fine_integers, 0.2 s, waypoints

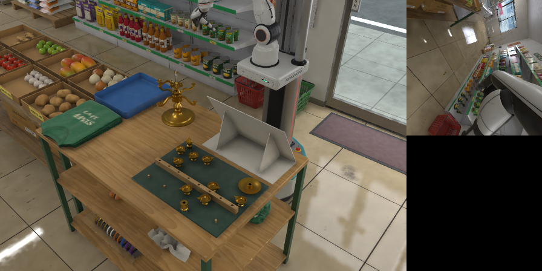R -36 -580 1004, -57 2 -82, 4 -100 -5, 98, tips 21 -16 175, 22 144 178, 9 62 105, -14 57 94, -30 55 84. Base. Camera 1798 1216 2041, -56 -56 -61, -70 71 -1
-3615,-57995,100393,-29627,-903,9241,9778,2110,-1595,17492,2167,14421,17758,857,6203,10535,-1413,5684,9368,-3013,5531,8443,0,0,0

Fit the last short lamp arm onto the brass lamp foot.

-3633,-58113,100323,-29609,-908,9228,9780,2114,-1606,17489,2150,14819,17564,859,6203,10523,-1416,5676,9369,-2980,5557,8416,-2576,-5717,-1
